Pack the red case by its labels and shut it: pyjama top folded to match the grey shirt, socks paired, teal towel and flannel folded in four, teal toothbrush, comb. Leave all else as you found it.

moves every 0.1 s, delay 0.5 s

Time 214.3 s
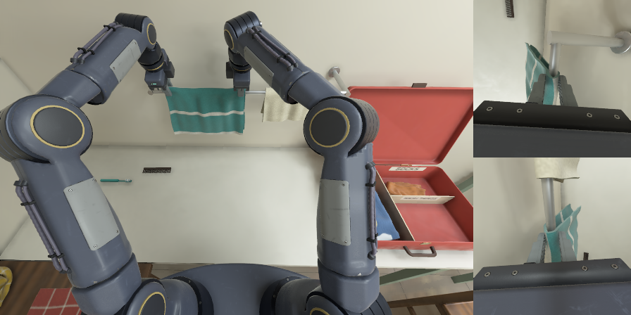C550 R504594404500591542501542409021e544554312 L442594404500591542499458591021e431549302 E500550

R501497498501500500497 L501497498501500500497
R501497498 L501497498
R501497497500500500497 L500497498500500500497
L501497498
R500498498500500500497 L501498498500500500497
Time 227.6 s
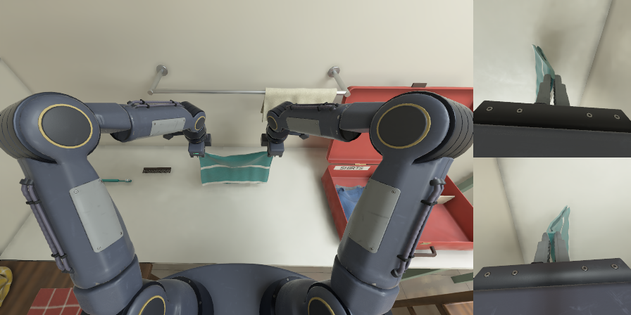C550 R533644376500597525501525403007e565546302 L467644375500597524499476597005e435547302 E500550

Le525497497
Le525498497
Le525499497
Le525500497
Le526501498
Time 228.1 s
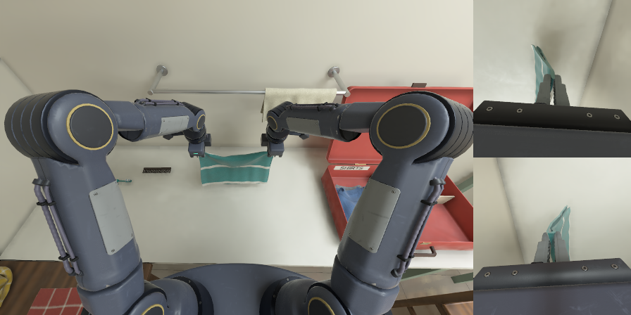C550 R533644376500597525501525403007e565546302 L467644375500597525499475597005e444544300 E500550

Le526502498
Le527503498
Le528505498
Le527506499
Le528508499
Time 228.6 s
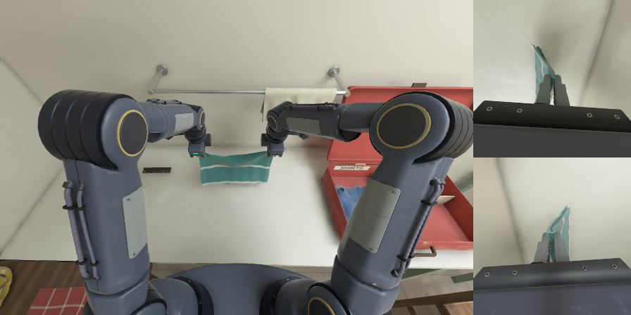C550 R533644376500597525501525403007e565546302 L467644375500597524499476597005e457542297 E500550

Le529510499
Le530512500
R500499499 Le530514500
L499500499e529516501
R500504502 L499504502e520515505
